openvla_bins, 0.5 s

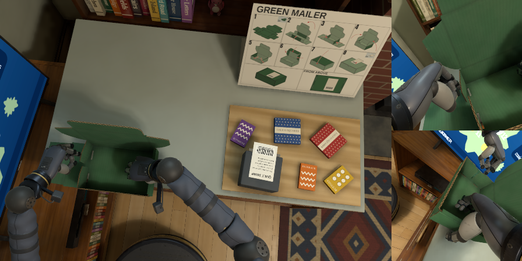R -164 155 1027, 6 24 97, -99 -13 9, 69, tips 15 5 124, 21 89 125, 4 89 125, -12 89 122, -27 90 109. L -381 82 1006, 36 -1 93, -7 100 4, 0, tips 21 -44 80, 17 -49 125, 6 -43 75, -10 -40 66, -22 -38 59. Base. Camera 1214, 0 -24 -97

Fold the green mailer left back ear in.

128 128 128 128 128 128 196 128 128 128 128 129 127 128 128 128 128 128 128 128 128 128 163 128 128 164 111 159 0 128 128 128 128 129 128 128 128 128 128 128 128 128 128 128 128 128 128
